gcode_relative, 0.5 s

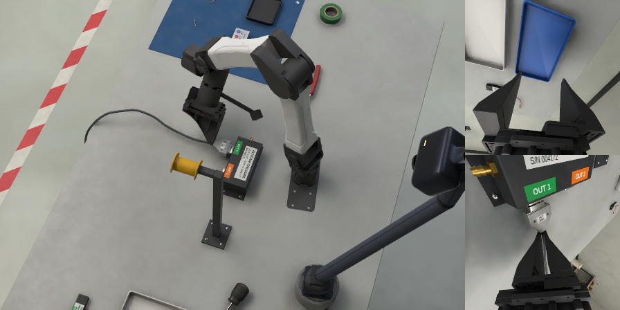R 307 -343 30, 20 59 -79, 10 79 61, 7. L 396 296 111, 1 -2 -100, 8 100 -1, 75. Camera 146 638 1742, 5 -48 -87, -99 -16 3

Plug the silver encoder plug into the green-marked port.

T1 G91 G1 X-5.0 Y0.4 Z1.4 A-0.1 B0.1 C-0.4 S0.0
